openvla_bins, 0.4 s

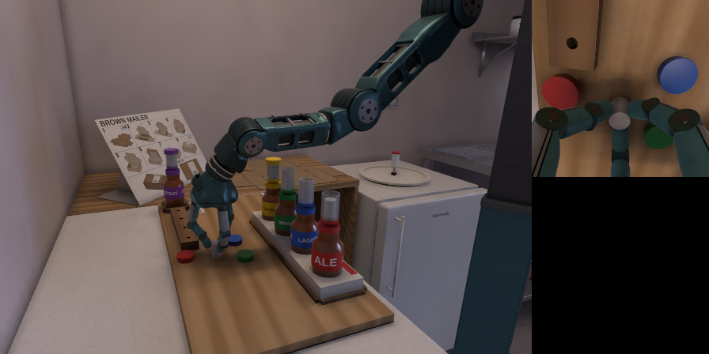R -109 142 758, 0 96 29, 100 0 0, 20, tips 0 -18 153, 14 8 153, -17 10 153. Base. Camera 1314, 0 -96 -28

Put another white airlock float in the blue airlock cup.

128 128 128 128 128 128 3 128 132 125 121 124 124 135 124 124 128 128 128
